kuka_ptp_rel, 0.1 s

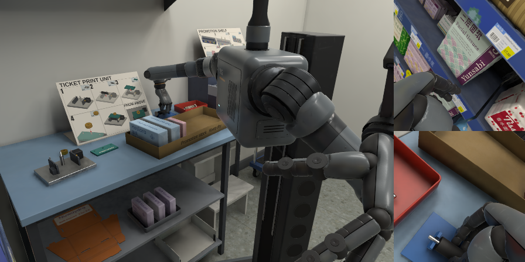R joints -8 79 2 56 89 -92 -158, 267 -776 34, 20 -35 -91, -47 79 -41, 15, tips 16 31 123, 25 62 125, 6 63 125, -13 42 57. L joints -40 23 92 129 -94 86 -101, 227 536 349, 87 -28 -40, -11 -91 41, 96, tips 17 13 122, 29 -106 123, 6 -107 125, -18 -107 121. Torso joints 657. Camera 367 745 542, -18 -90 -39, -98 19 0

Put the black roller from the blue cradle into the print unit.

R: PTP_REL {A1 -0.76, A2 0.58, A3 0.82, A4 0.61, A5 0.43, A6 -0.44, A7 0.29}
R: GRIP(0.7)
